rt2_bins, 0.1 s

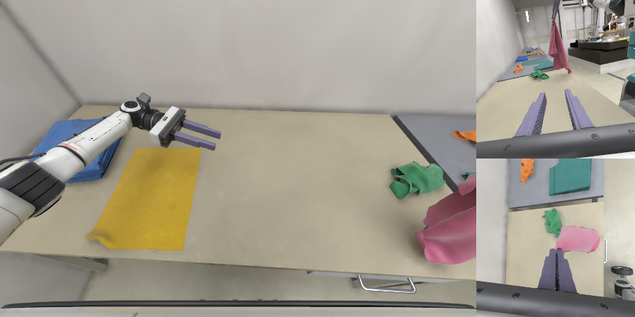R 331 -509 1248, 34 -25 -91, -91 17 -39, 3. L 525 72 1002, -25 -95 -18, -97 25 0, 40. Base. Head 0 50. Camera 147 0 1368, 64 0 -77, 0 -100 0

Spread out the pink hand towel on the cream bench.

0 130 130 122 129 129 131 245 128 128 128 128 128 128 176 128 128 128 128 128
